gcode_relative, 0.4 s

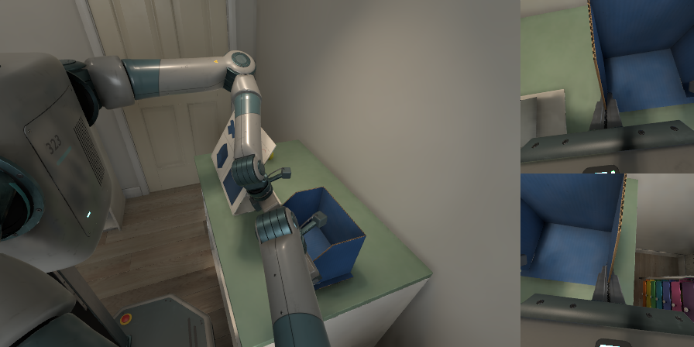R 567 -147 850, 46 1 -89, 2 -100 0, 2. L 565 53 848, 46 1 -89, 2 -100 0, 2. Base. Camera 317 -427 1432, 26 76 -59, 95 -30 2

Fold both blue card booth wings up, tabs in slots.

T1 G91 G1 X-0.6 Y-0.4 Z-3.4 A0.0 B0.0 C0.0 S34.4
T2 G91 G1 X-0.7 Y-0.4 Z-3.5 A0.0 B0.0 C0.0 S34.4
